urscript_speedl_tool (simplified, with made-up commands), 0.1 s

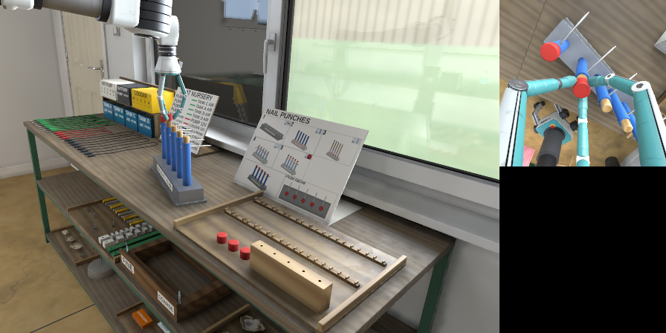R -271 278 1257, 0 100 -1, 68 -1 -73, 21, tips 0 -17 198, 12 7 198, -17 10 199. Base. Camera 509, 1 34 94, 100 -4 0

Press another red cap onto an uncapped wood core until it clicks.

speedl(in_tool([-0.004, 0.004, 0.025, 0.00, 0.00, 0.00]), a=5)
rq_move(247)
set_thumb([0.000, 0.000, 0.000])
set_index([0.000, 0.000, 0.000])
set_middle([0.000, 0.000, 0.000])
set_base([0.000, 0.000, 0.00])
